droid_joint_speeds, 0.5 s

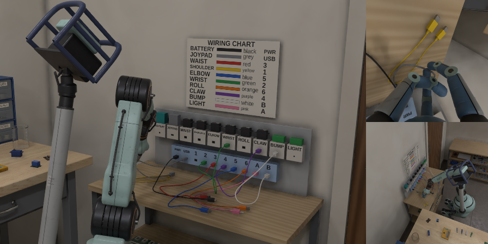R joints -29 0 107 15 38 -44, 432 288 86, 23 42 -88, 43 77 48, 16, tips 0 28 102, 8 4 147, -9 4 147. Torso joints 48. Base. Camera -942 -800 652, 83 51 -22, 53 -85 1

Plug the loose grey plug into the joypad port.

[-0.04, 0.01, -0.38, -0.21, 0.31, 0.37, 0.91, 0.000, 0.000, 0.000, 0.000, 0.000, 0.000, 0.000, 0.000, 0.000, 0.000, 0.000, 0.000, 0.000]
